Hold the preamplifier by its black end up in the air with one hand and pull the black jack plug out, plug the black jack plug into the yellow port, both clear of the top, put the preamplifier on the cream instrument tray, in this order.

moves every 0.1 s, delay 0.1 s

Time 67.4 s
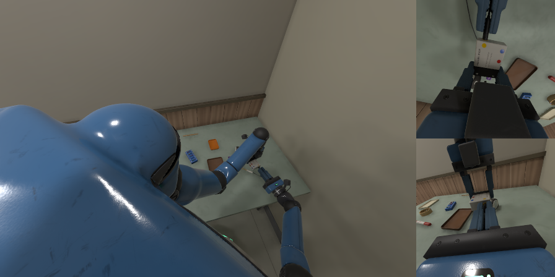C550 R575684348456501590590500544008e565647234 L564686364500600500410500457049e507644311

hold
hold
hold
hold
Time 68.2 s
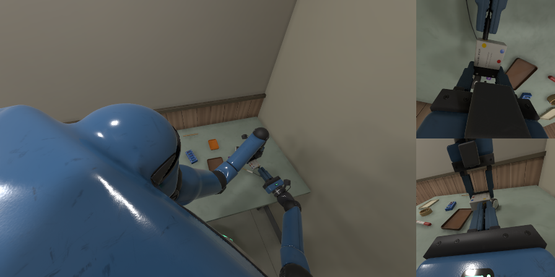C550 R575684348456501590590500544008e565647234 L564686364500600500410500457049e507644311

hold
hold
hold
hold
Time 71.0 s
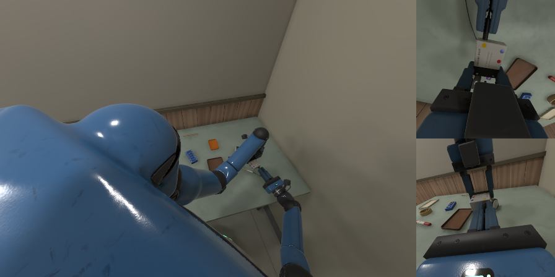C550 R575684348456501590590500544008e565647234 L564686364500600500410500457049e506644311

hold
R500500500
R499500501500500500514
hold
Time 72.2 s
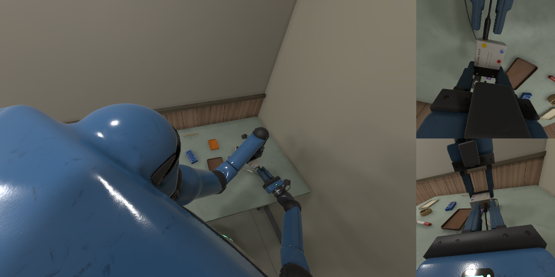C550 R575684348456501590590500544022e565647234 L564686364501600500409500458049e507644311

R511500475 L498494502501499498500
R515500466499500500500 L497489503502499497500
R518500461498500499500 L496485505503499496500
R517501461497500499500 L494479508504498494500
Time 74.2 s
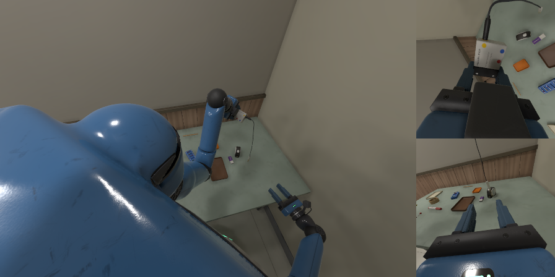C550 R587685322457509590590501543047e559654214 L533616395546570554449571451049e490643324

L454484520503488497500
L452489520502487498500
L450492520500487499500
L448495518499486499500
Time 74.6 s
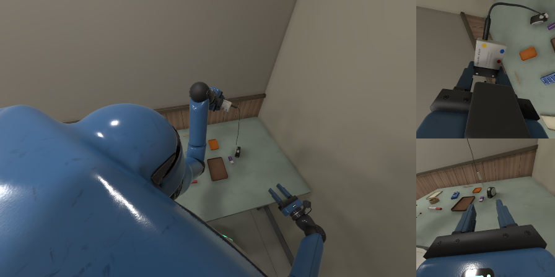C550 R587685322457509590590501543047e559654214 L513609404539565565462576447049e483641330

L447498516499486499500
L447500515498486499500
L446501514498486499500
L446503511497486499500
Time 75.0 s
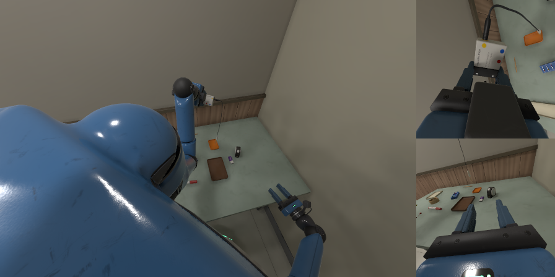C550 R587685322457509590590501543047e559654214 L490608412526566570475575438049e474639333

L446504509497486499500
L446504506497486499500
L445505504497486498500
L445506502496486498500
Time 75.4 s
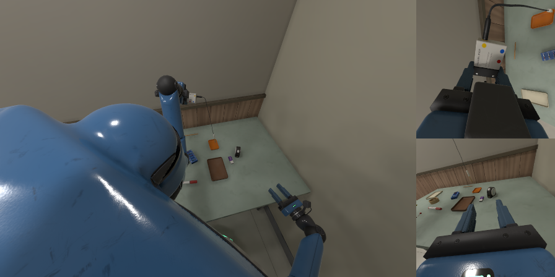C550 R587685322457509590590501543047e559654214 L466609417512569571490572431049e464637335

L446507499496486498500
L446508496496486498500
L447509493496486498500
L448511490496485497500
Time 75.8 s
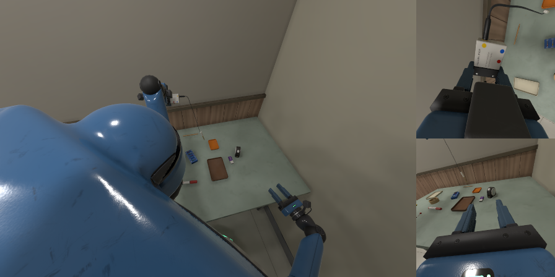C550 R587685322457509590590501543047e559654214 L442613417499573568507568427049e455636334

L450512488496486497500
L455511488496487497500
L460510488497488497500
L466510488497490498500
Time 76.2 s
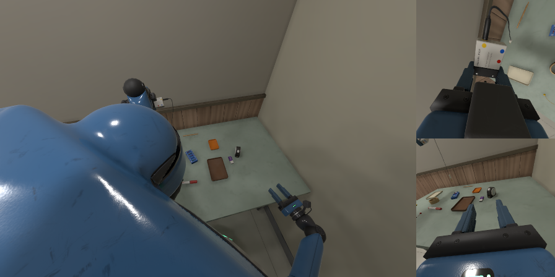C550 R587685322457509590590501543047e559654215 L420618412489578562526562426049e447636332

L472509489497491498500
L478507490498493498500
L483506492499495499500
L489504495499496499500
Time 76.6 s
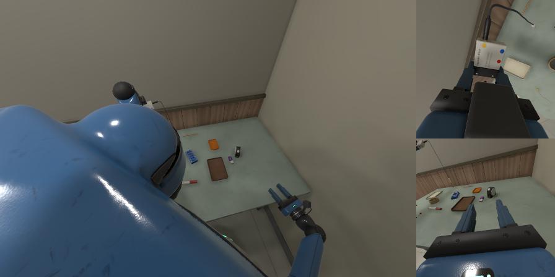C550 R587685322457509590590501543047e559654214 L407622408484581557538558428049e442636330

L494502496
L497500498
hold
hold
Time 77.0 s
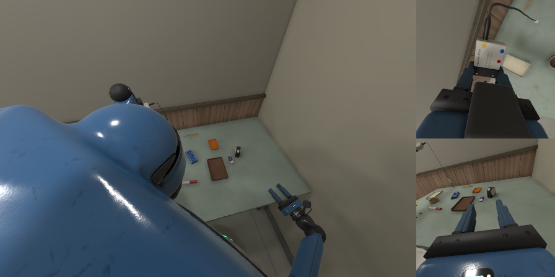C550 R587685322457509590590501543047e559654214 L403624406483581555541557429049e441636329

hold
hold
hold
hold
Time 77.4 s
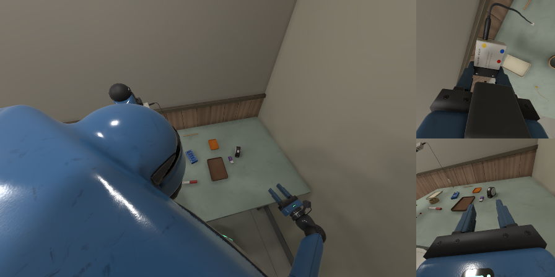C550 R587685322457509590590501543047e559654214 L403624406483581555541557429049e441636329

hold
hold
hold
hold
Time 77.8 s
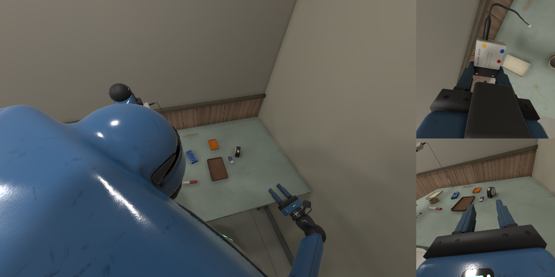C550 R587685322457509590590501543047e559654214 L403624406483581555541557429049e441636329

hold
hold
hold
hold
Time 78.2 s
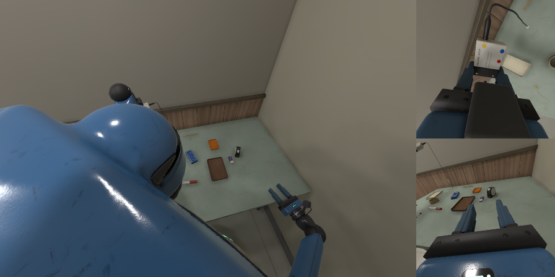C550 R587685322457509590590501543047e559654214 L403624406483581555541557429049e441636329

hold
hold
hold
hold
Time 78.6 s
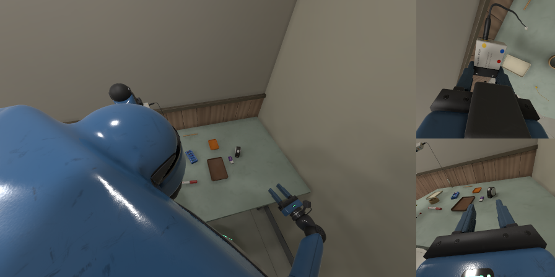C550 R587685322457509590590501543047e559654214 L403624406483581555541557429049e441636329

hold
hold
hold
hold
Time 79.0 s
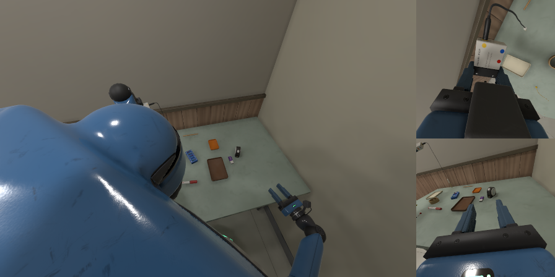C550 R587685322457509590590501543047e559654214 L403624406483581555541557429049e441636329

hold
hold
hold
hold
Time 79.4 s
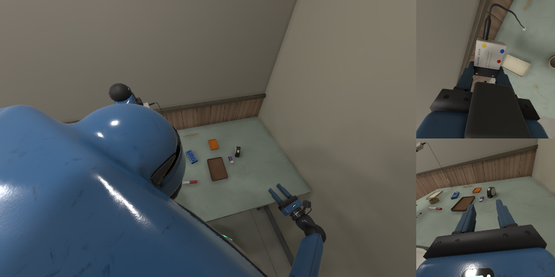C550 R587685322457509590590501543047e559654214 L403624406483581555541557429049e441636329

hold
hold
hold
hold
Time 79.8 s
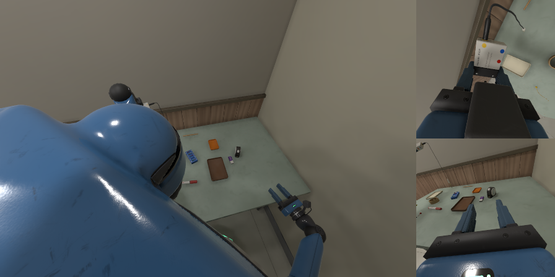C550 R587685322457509590590501543047e559654214 L403624406483581555541557429049e441636329

hold
hold
hold
hold
L500505498500498499500
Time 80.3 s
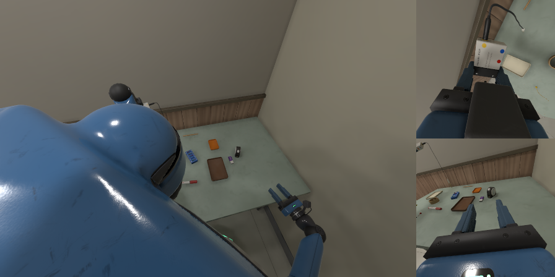C550 R587685322457509590590501543047e559654214 L403624406483581555541557429049e441636329

L501512496499496497500
L500523492497493495500
L499532489496490494500
L497537486496487492500
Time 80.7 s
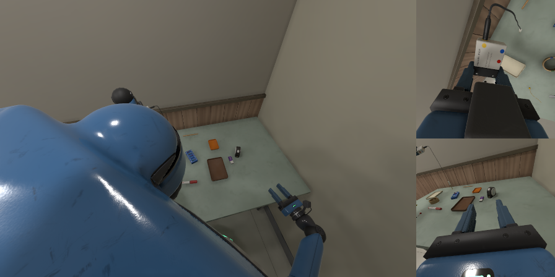C550 R587685322457509590590501543047e559654215 L403632404483584551550552431049e443638327

L495538484496485491500
L492537483496484491500
L491534483496484492500
L492532484496484492500
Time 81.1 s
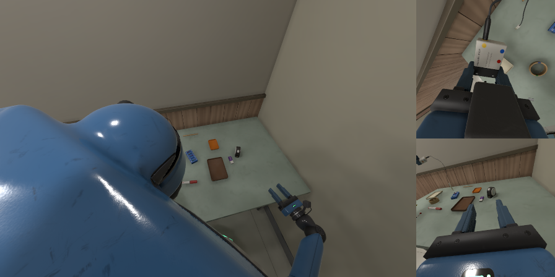C550 R587685322457509590590501543047e559654214 L401648397483589542570541442049e445643320

L492531485495483492500
L492530486495483493500
L493529487496483493500
L495528488496483493500
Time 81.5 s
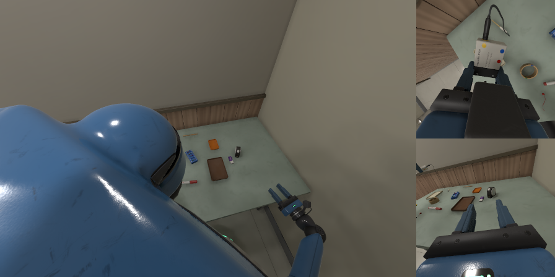C550 R587685322457509590590501543047e559654214 L397662391484594531587528460049e446645316

L495527488496483493500
L494526490496483494500
L494525491496483494500
L495525492496483494500
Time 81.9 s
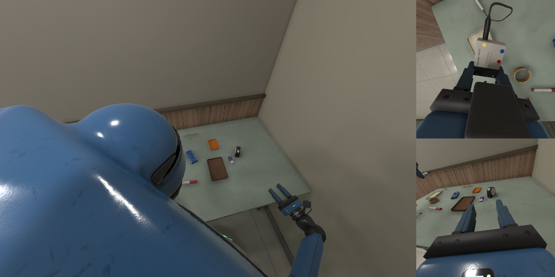C550 R587685322457509590590501543047e559654215 L395675386487597521597517483049e446646314

L496524493496483494500
L496524495496483494500
L496524496496483495500
L497524497495483495500
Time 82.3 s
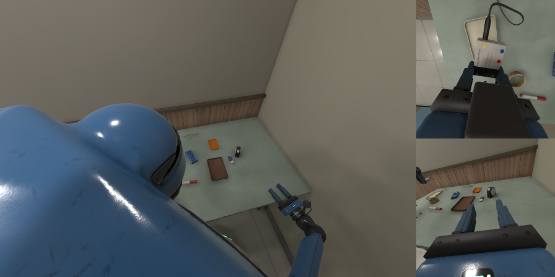C550 R587685322457509590590501543047e559654215 L393686384492599512599507508049e445645315

L498523498495483495500
L498524498496484495500
L498526498496486496500
L499528499497489497500
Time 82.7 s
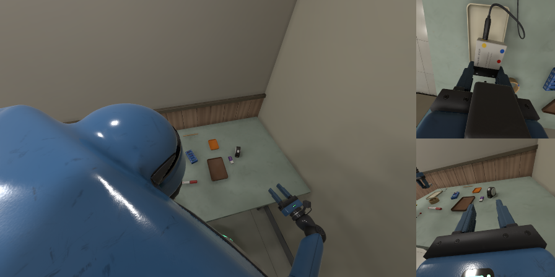C550 R587685322457509590590501543047e559654214 L392697383498600503594501533049e442643317

L499530500498493498500
L499529500
L500526500500499500500
L500519499
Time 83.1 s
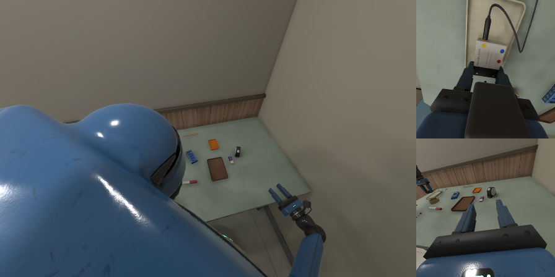C550 R587685322457509590590501543047e559654214 L391710383500600499591500541049e440640320

L500511500
L500504500
hold
L500499500
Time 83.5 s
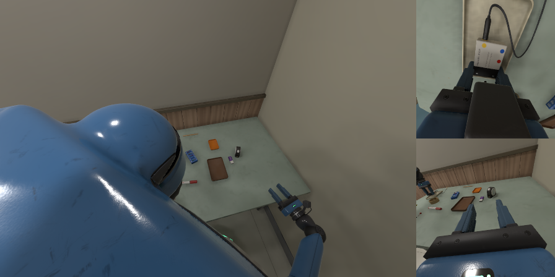C550 R587685322457509590590501543047e559654214 L391715383500600500591500541049e439640321

hold
hold
hold
hold
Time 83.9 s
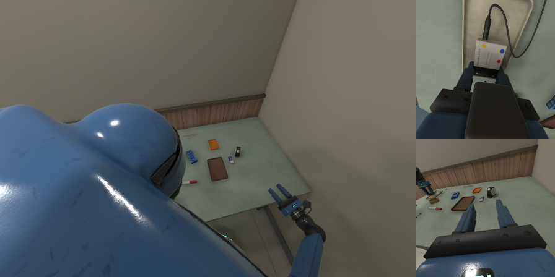C550 R587685322457509590590501543047e559654214 L391715383500600500591500541049e439640321

hold
hold
hold
hold
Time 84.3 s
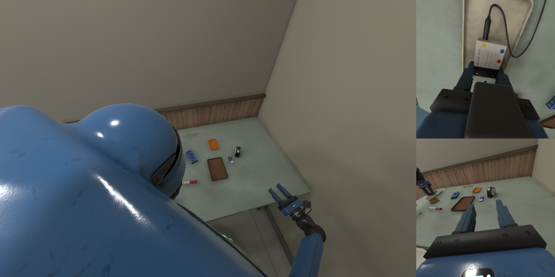C550 R587685322457509590590501543047e559654215 L391715383500600500591500541049e439640321

hold
hold
hold
hold
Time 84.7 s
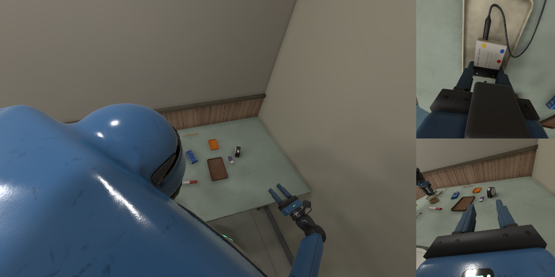C550 R587685322457509590590501543047e559654214 L391715383500600500591500541049e439640321

hold
hold
hold
hold
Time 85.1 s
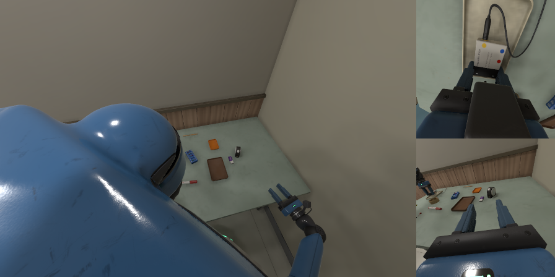C550 R587685322457509590590501543047e559654215 L391715383500600500591500541049e439640321

hold
hold
hold
hold
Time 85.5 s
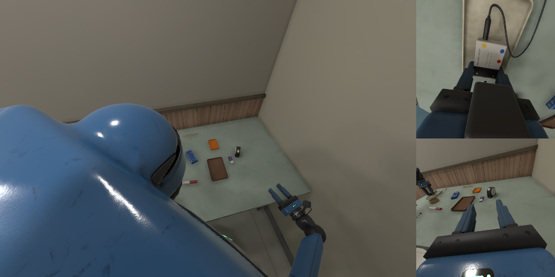C550 R587685322457509590590501543047e559654215 L391715383500600500591500541049e439640321

hold
hold
hold
hold
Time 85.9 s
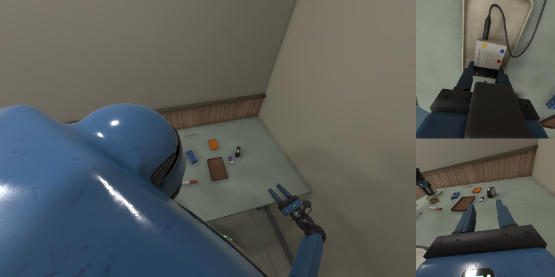C550 R587685322457509590590501543047e559654215 L391715383500600500591500541049e439640321

hold
hold
hold
hold
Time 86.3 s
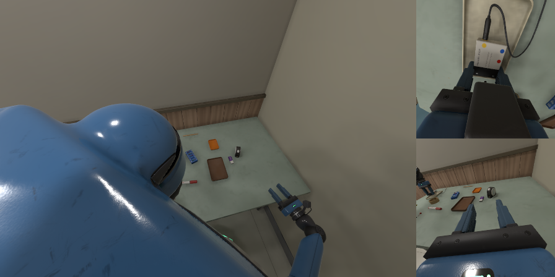C550 R587685322457509590590501543047e559654215 L391715383500600500591500541049e439640321

hold
hold
hold
hold
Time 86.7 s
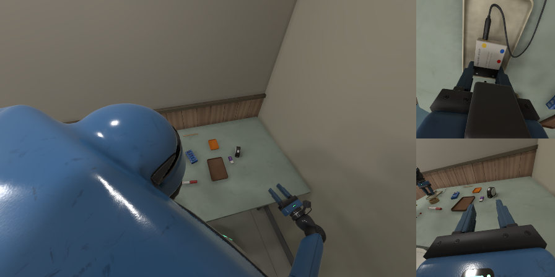C550 R587685322457509590590501543047e559654215 L391715383500600500591500541049e439640321

hold
hold
hold
hold
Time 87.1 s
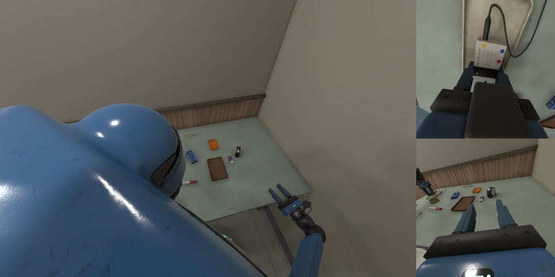C550 R587685322457509590590501543047e559654215 L391715383500600500591500541049e439640321

hold
hold
hold
hold
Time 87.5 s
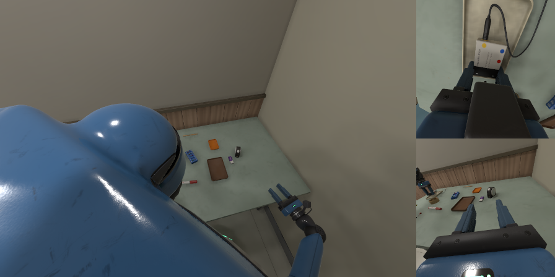C550 R587685322457509590590501543047e559654215 L391715383500600500591500541049e439640321

hold
hold
hold
hold
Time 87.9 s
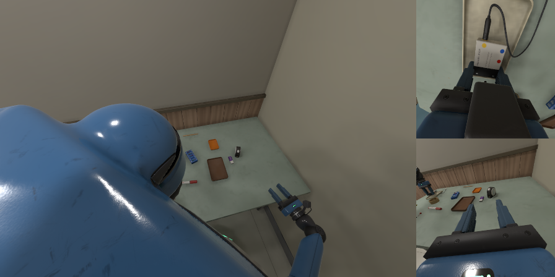C550 R587685322457509590590501543047e559654215 L391715383500600500591500541049e439640321

hold
hold
hold
hold
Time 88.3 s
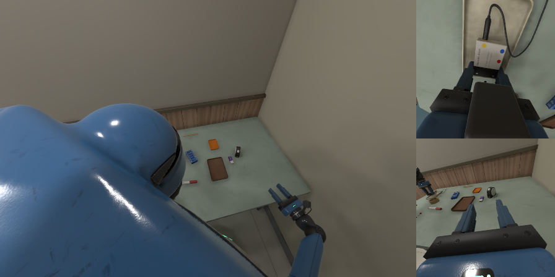C550 R587685322457509590590501543047e559654215 L391715383500600500591500541049e439640321

hold
hold
hold
hold
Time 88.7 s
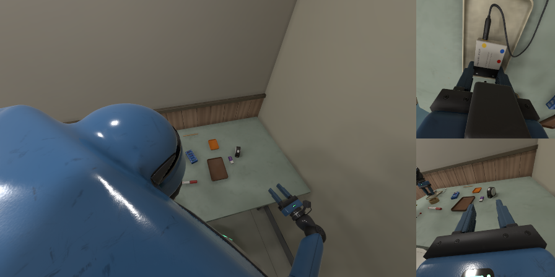C550 R587685322457509590590501543047e559654215 L391715383500600500591500541049e439640321

hold
hold
hold
L500501500
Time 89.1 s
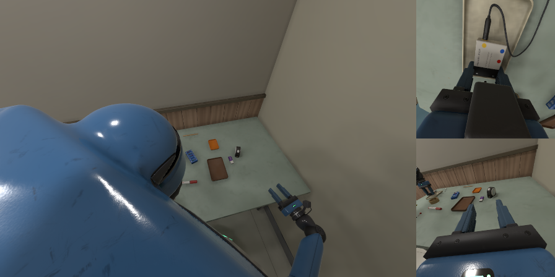C550 R587685322457509590590501543047e559654215 L391715383500600500591500541049e439640321

L500503499
L500504499
L500504499
L500504499
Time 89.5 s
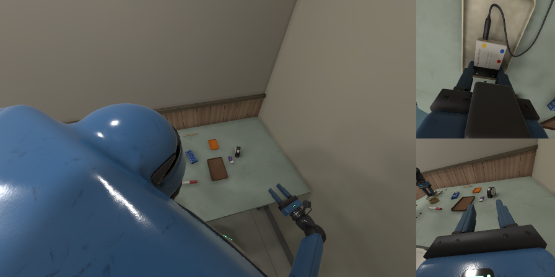C550 R587685322457509590590501543047e559654215 L391717382500600500591500541049e439640321

L500504499501500501500
L500504499
L500505499
L500505500
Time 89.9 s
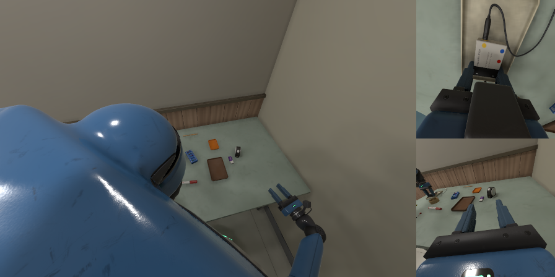C550 R587685322457509590590501543047e559654215 L391719382499600500591500541049e439640321

L500504500
L500503500
L500502500500499500515
hold
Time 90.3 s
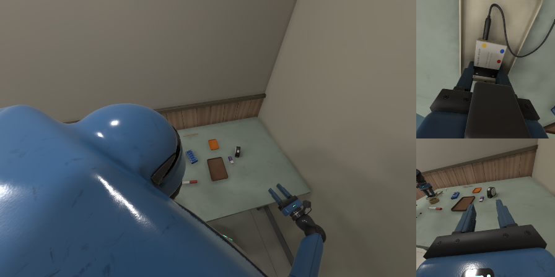C550 R587685322457509590590501543047e559654215 L391720382500600500591500541049e439639322

L500501500500500500500
hold
hold
hold
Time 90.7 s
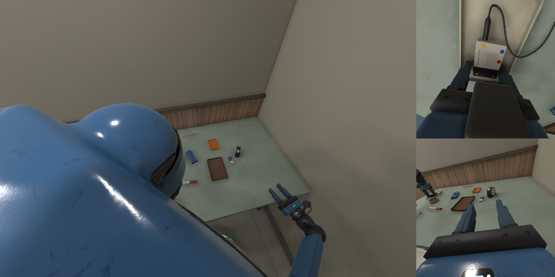C550 R587685322457509590590501543047e559654214 L391721382500600500591500542064e439639322

hold
hold
hold
hold
L500496500
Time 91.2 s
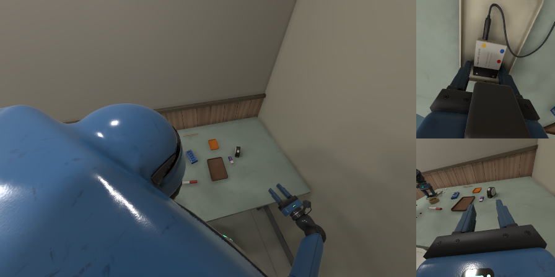C550 R587685322457509590590501543047e559654215 L391721382500600500591500542064e439639322

L500490500
L500481500
L500473500
L500466499
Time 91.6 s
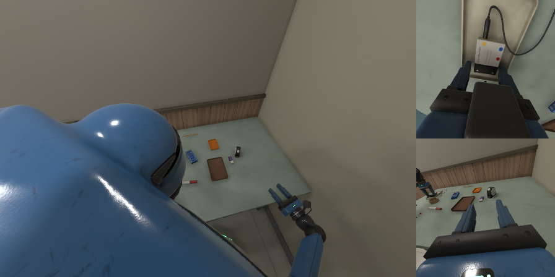C550 R587685322457509590590501543047e559654214 L391716382500600500591500542064e440640320

L500463499
L500462500
L500464500
L500473500
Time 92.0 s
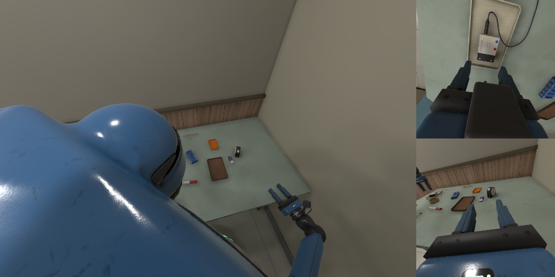C550 R587685322457509590590501543047e559654215 L391700382499600501591500542064e441642319

L499482500
L499491500
hold
hold
